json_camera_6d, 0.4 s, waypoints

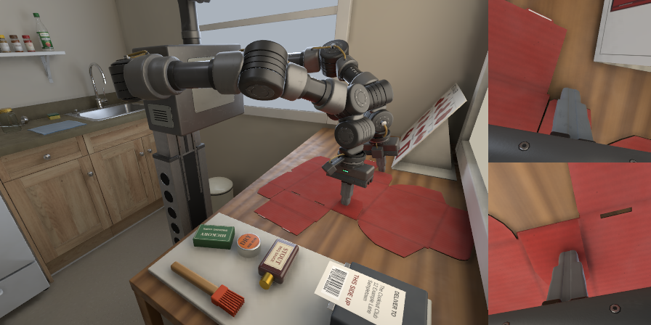R 296 110 709, 8 90 43, -69 -27 68, 0. L 502 20 886, 37 79 50, 76 6 -65, 0. Base. Camera 431, -5 -91 -42
{"right": {"position": [0.296, 0.110, 0.709], "rotation": [-0.722, 0.350, -0.596, -0.687, -0.267, 0.676], "gripper": 0.000}, "left": {"position": [0.502, 0.020, 0.886], "rotation": [0.535, -0.615, 0.579, 0.762, 0.055, -0.646], "gripper": 0.000}, "base": [0.000, 0.000, 0.000]}

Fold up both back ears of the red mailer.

{"right": {"position": [0.298, 0.118, 0.713], "rotation": [-0.722, 0.350, -0.597, -0.688, -0.269, 0.674], "gripper": 0.000}, "left": {"position": [0.493, 0.007, 0.868], "rotation": [0.548, -0.598, 0.585, 0.759, 0.061, -0.648], "gripper": 0.000}, "base": [0.000, 0.000, 0.000]}
